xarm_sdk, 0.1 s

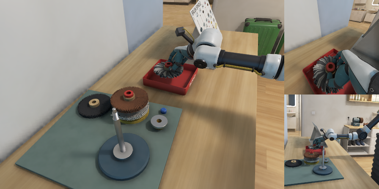R 638 -451 846, 53 19 -83, 35 -94 0, 21, tips 17 22 107, 17 70 108, 6 45 63, -10 43 56, -22 42 51. Base. Camera 474 230 1250, 32 -72 -62, -93 -36 -6
arm.set_servo_cartesian([637.6, -451.0, 846.2, 179.8, -34.2, 20.3])
arm.set_gripper_position(184)
arm.move_thumb(16.8, 21.6, 107.4)
arm.move_index(17.4, 69.9, 108.3)
arm.move_middle(6.1, 44.8, 63.1)
arm.move_ring(-9.8, 43.4, 55.6)
arm.move_little(-22.0, 41.8, 50.9)
base.move(0.0, 0.0, 0.0)

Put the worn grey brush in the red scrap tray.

arm.set_servo_cartesian([637.8, -452.8, 833.0, 179.7, -33.7, 19.9])
arm.set_gripper_position(51)
arm.move_thumb(18.5, 38.3, 101.4)
arm.move_index(19.9, 54.2, 101.4)
arm.move_middle(6.2, 44.9, 63.1)
arm.move_ring(-9.9, 42.8, 55.8)
arm.move_little(-21.5, 41.4, 51.3)
base.move(-0.1, -0.1, 0.0)
